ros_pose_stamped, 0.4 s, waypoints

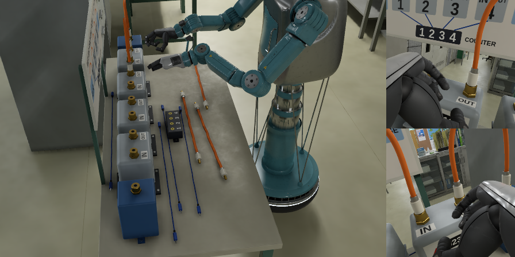R 632 -120 228, 60 56 -57, 73 -68 9, 22, tips 17 21 106, 17 73 107, 6 44 74. L 633 34 228, 66 -51 -55, -72 -64 -27, 21, tips 17 -22 107, 16 -73 108, 6 -43 74. Base. Camera 677 1658 1204, -10 -77 -63, -99 13 -1
right_pose: {position: {x: 0.6318, y: -0.1201, z: 0.2283}, orientation: {x: -0.804, y: -0.373, z: -0.439, w: 0.145}}
right_gripper: {position: 0.0220}
right_thumb: {thumb_x: 0.0166, thumb_y: 0.0212, thumb_z: 0.1061}
right_index: {index_x: 0.0166, index_y: 0.0726, index_z: 0.1074}
right_middle: {middle_x: 0.0064, middle_y: 0.0438, middle_z: 0.0739}
left_pose: {position: {x: 0.6327, y: 0.0341, z: 0.2283}, orientation: {x: 0.777, y: -0.415, z: 0.467, w: 0.078}}
left_gripper: {position: 0.0215}
left_thumb: {thumb_x: 0.0168, thumb_y: -0.0216, thumb_z: 0.1068}
left_index: {index_x: 0.0165, index_y: -0.0728, index_z: 0.1078}
left_middle: {middle_x: 0.0061, middle_y: -0.0434, middle_z: 0.0743}
base: {forward: 0.0000, left: 0.0000, turn_left: 0.000}

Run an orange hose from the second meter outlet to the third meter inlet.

right_pose: {position: {x: 0.5796, y: -0.1875, z: 0.2032}, orientation: {x: -0.823, y: -0.478, z: -0.301, w: 0.066}}
right_thumb: {thumb_x: 0.0172, thumb_y: 0.0211, thumb_z: 0.1061}
right_index: {index_x: 0.0164, index_y: 0.0728, index_z: 0.1073}
right_middle: {middle_x: 0.0064, middle_y: 0.0438, middle_z: 0.0740}
left_pose: {position: {x: 0.5807, y: 0.0373, z: 0.2019}, orientation: {x: 0.700, y: -0.533, z: 0.465, w: -0.097}}
left_thumb: {thumb_x: 0.0168, thumb_y: -0.0215, thumb_z: 0.1069}
left_index: {index_x: 0.0167, index_y: -0.0734, index_z: 0.1079}
left_middle: {middle_x: 0.0061, middle_y: -0.0437, middle_z: 0.0735}
